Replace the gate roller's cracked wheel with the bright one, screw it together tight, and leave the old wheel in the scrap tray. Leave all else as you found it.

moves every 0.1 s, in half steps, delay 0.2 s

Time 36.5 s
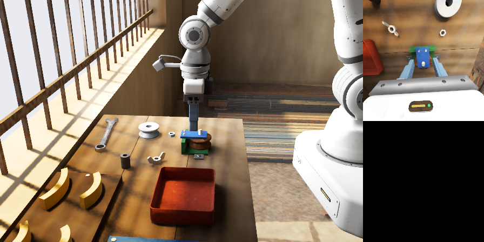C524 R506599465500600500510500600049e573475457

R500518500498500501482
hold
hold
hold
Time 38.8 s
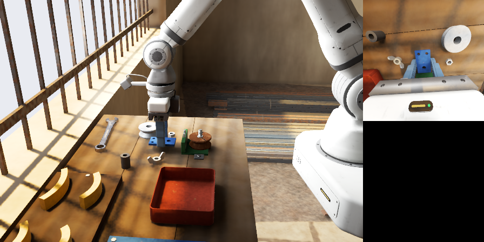C524 R486610464500600500511500599037e551485458

R500502500
hold
hold
R502500499500500500512
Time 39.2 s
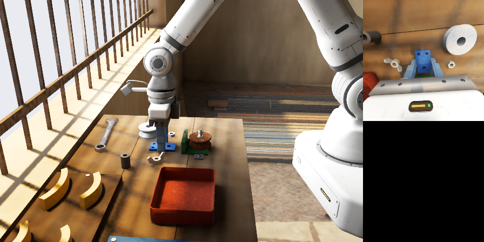C524 R486613464500600500511500599037e549486459

hold
hold
hold
R500496500
R500484500
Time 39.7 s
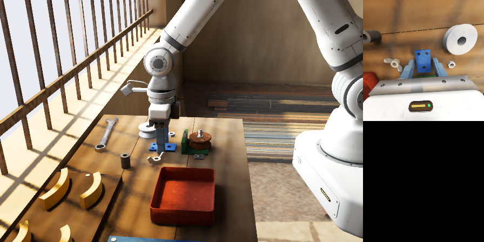C524 R486613464500600500511500599049e549486459

R501468502
R503446501
R509430501500500500521
R530432500
